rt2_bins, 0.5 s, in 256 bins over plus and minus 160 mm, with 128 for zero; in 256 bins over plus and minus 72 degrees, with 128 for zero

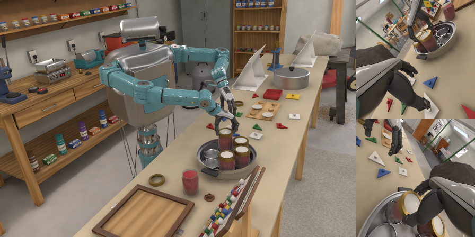R 632 5 135, 0 0 -100, 50 86 0, 65, tips 15 6 124, 24 87 125, 6 86 126. L 498 201 133, 0 0 -100, -94 33 0, 78, tips 15 0 124, 24 -93 126, 7 -93 126. Base. Camera 1367 -979 818, -66 61 -44, 70 70 -8

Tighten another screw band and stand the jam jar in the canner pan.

0 128 128 119 128 128 128 120 128 128 128 128 128 128 128 128 128 128 128 128 128 128 128 48 128 128 128 128 128 128 128 128 128 128 128 128
